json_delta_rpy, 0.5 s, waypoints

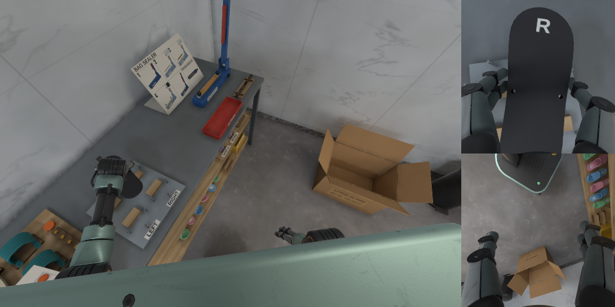R 165 -237 926, 6 0 -100, 85 53 5, 126, tips 0 -75 146, 12 74 147, -12 74 147. L 536 415 916, 38 38 -85, 71 -70 0, 92, tips 0 55 146, 12 -55 147, -12 -54 147. Base. Camera 120 -8 1649, 54 -7 -84, -13 -99 0

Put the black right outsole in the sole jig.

{"right": {"position": {"x": 0.2, "y": 0.1, "z": -0.1}, "rotation": {"roll": 0.2, "pitch": 0.1, "yaw": 0.4}, "index": {"index_x": 0.0, "index_y": -0.1, "index_z": 0.0}, "middle": {"middle_x": 0.0, "middle_y": -0.1, "middle_z": 0.0}}, "left": {"position": {"x": -5.5, "y": -73.9, "z": -26.0}, "rotation": {"roll": 0.3, "pitch": -0.6, "yaw": 14.4}, "grip": 0.62, "thumb": {"thumb_x": 0.0, "thumb_y": -20.9, "thumb_z": -0.7}, "index": {"index_x": 0.0, "index_y": 16.1, "index_z": 0.2}, "middle": {"middle_x": 0.0, "middle_y": 14.8, "middle_z": 0.2}}, "base": {"forward": -0.1, "left": -0.1, "turn_left": 0.0}}
